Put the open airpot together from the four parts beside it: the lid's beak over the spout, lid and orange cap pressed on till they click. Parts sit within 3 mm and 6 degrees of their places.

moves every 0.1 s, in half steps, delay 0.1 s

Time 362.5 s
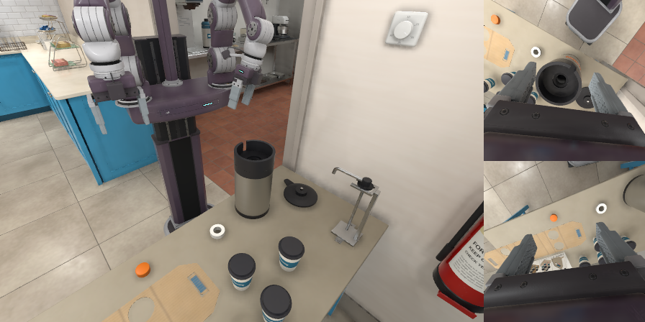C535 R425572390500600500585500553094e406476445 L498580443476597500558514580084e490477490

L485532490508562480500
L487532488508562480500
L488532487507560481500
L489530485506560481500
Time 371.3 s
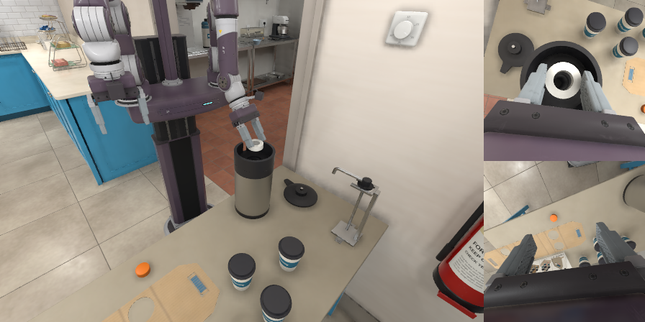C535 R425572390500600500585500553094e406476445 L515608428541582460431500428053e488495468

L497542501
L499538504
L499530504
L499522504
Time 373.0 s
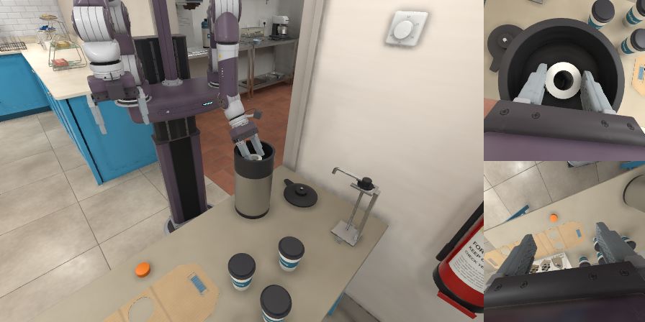C535 R425572390500600500585500553094e406476445 L515622427541582460431500428053e489506459

hold
hold
L500498504
hold
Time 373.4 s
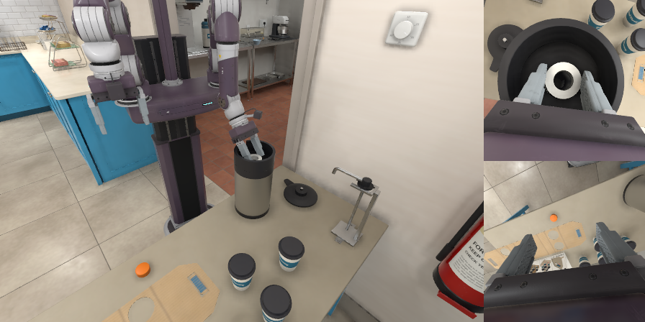C535 R425572390500600500585500553094e406476445 L515622427541582460431500428053e489506459

hold
L499502502
L499504502
L499506504
hold
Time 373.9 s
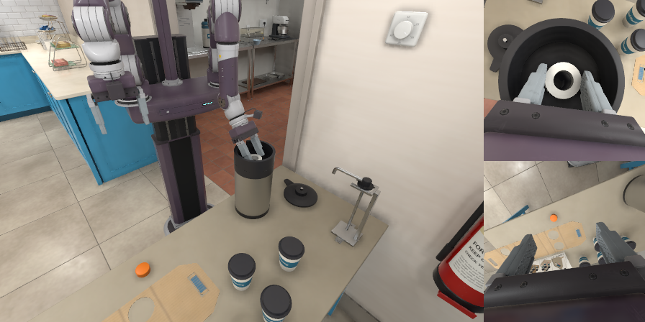C535 R425572390500600500585500553094e406476445 L515622427541582460431500428053e489506459

L499504504
L501504503
L499504502
L497504503
hold
L500504504
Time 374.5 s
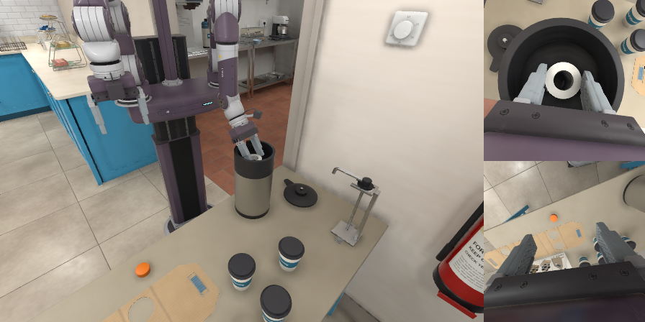C535 R425572390500600500585500553094e406476445 L514622427542582460431500428053e489506459

hold
L502504505
L504504506
hold
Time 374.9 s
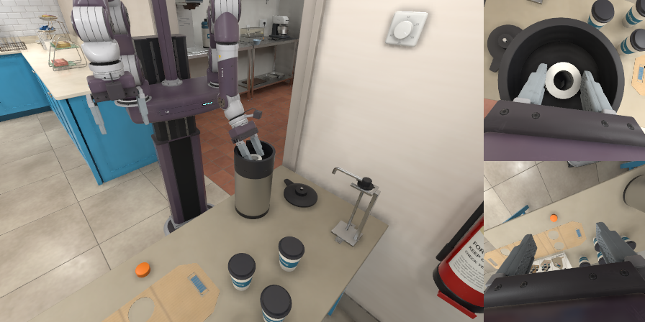C535 R424572390500600500585500553094e406476445 L515622428541582460431500428053e489506459

L506504502
hold
L503504499
L501504498
L501504496
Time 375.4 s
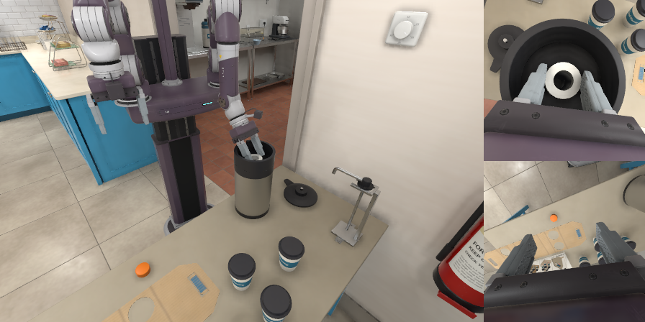C535 R424572390500600500585500553094e406476445 L515622428541582460431500428053e489506459

L500504496
L497504497
L495504496
hold
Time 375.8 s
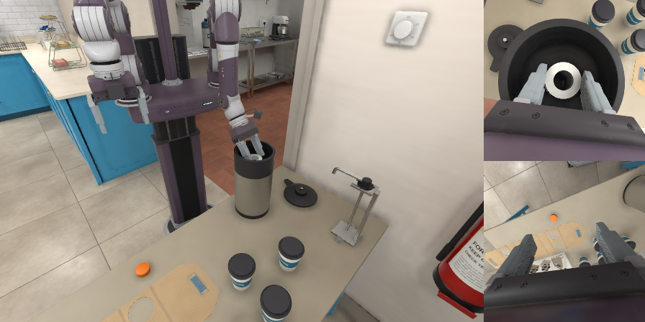C535 R425572390500600500585500553094e406476445 L515622427541582460431500428053e489506459

L496504499
L496504500
L495504502
L497504503
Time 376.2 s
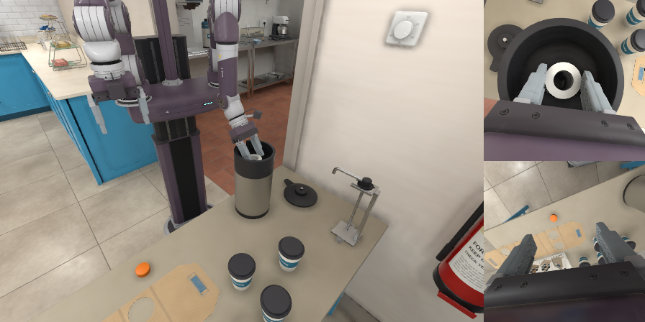C535 R425572390500600500585500553094e406476445 L514622427542582460431500428053e489506459

hold
L498504506
L499502508
L501504507
